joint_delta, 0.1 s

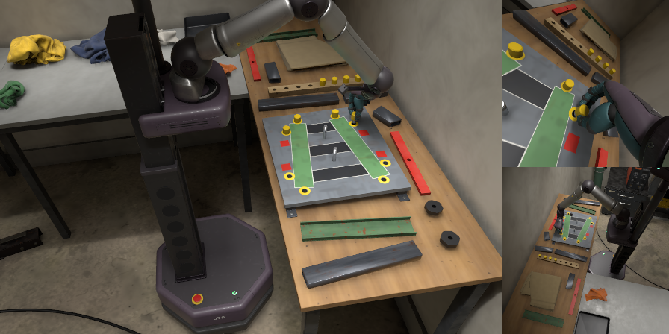R joints 11 64 7 75 -141 -52 57, 593 50 923, 0 0 -100, 4 100 0, 18, tips 15 31 124, 24 63 125, 7 63 125, -10 42 56, -22 41 51. Torso joints 827. Base. Camera 104 -1042 1804, 7 71 -70, 99 -15 -6

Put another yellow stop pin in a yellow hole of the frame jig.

R500506500497501502497485t500514495i499492497m500493497r499501500l500500500
